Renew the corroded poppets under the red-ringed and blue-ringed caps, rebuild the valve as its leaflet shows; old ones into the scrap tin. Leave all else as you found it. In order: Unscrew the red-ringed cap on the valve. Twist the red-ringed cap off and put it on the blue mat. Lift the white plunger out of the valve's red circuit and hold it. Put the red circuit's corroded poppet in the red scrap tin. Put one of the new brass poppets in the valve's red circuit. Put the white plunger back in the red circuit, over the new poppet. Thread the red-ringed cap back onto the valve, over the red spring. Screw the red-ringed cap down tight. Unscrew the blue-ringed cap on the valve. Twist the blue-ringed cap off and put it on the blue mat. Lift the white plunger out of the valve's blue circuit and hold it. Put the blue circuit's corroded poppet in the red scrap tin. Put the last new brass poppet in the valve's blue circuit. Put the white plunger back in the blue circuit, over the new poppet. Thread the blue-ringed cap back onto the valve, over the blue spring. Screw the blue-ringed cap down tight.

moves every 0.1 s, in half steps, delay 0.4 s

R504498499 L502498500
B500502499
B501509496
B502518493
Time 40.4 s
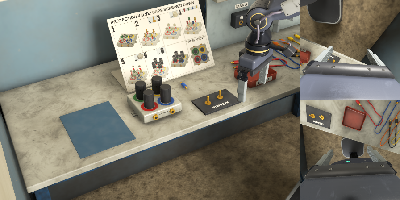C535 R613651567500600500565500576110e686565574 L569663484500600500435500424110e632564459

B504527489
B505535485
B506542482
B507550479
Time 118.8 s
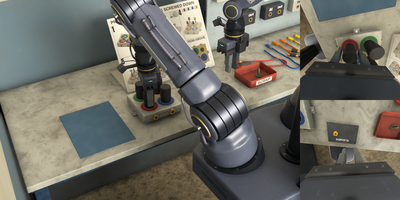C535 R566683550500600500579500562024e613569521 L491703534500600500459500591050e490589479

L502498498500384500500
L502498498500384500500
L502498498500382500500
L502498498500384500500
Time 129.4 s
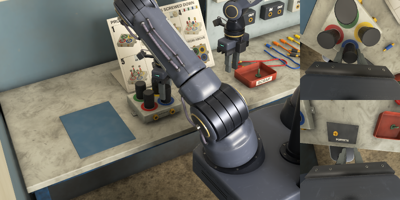C535 R566683550500600500579500562024e613569521 L506703542500600500527500596038e491593485

L500498500500382500500
L500498500500384500500
L500498500500382500500
L500498500500384500500
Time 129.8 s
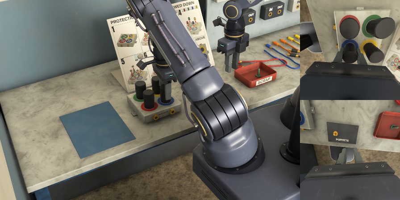C535 R566683550500600500579500562024e613569521 L506703542500600500444500583038e499589487

L500498500500382500500
L500498500500384500500
L500496500500382500500
L500496500500384500500
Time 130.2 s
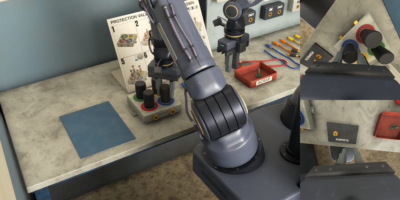C535 R566683550500600500579500562024e613569521 L506703542500600500401500513038e507586489

L500496500500384500500
L500496500500380500500
L500496500500382500500
L500496500500382500500
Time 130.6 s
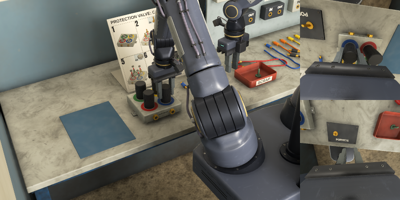C535 R566684550500600500579500562024e613569521 L506703542500600500423500436038e516584492

L500496500500382500500
L500496500500384500500
L500496500500382500500
L500496500500382500500
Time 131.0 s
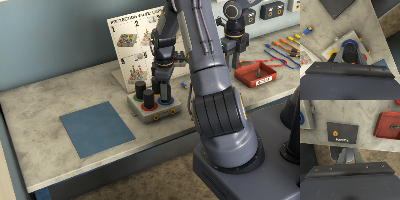C535 R566683550500600500579500562024e613569521 L506703542500600500498500400038e525584495

L500496500500386500500
L500496500500382500500
L500496500500390500500
L500496500500408500500
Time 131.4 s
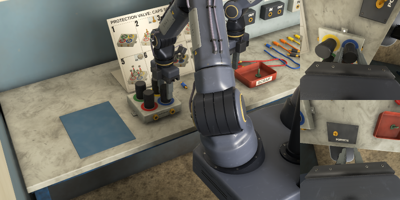C535 R566683550500600500579500562024e613569521 L506703542500600500573500432038e535586498

L500496500500434500500
L500496500500466500500
hold
hold
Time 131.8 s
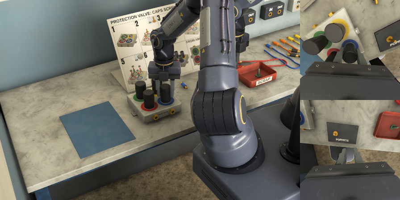C535 R566683550500600500579500562024e613569521 L506703542500600500600500503038e544589500

L500498498500500500500
hold
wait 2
L500498498500500500500
hold
